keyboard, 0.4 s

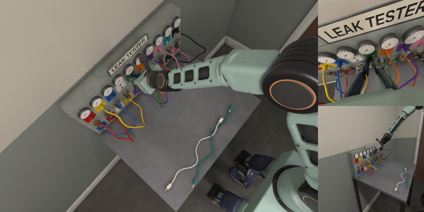R -174 728 418, -56 69 46, 65 1 76, 13. Base. Camera 938, -9 93 36, 100 10 0

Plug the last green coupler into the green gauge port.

> a5 r1 w8 i1 j1 x13
